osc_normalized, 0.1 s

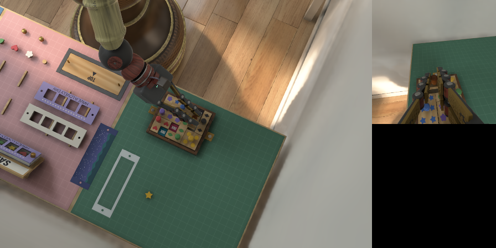R 451 487 100, 12 78 -62, 99 -15 0, 14. Base. Camera 735 573 1310, -21 -8 -98, -37 93 1

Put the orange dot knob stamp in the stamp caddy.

[0.006, -0.001, -0.045, 0.000, 0.000, 0.000, 1.00, 0.000, 0.000, 0.000]
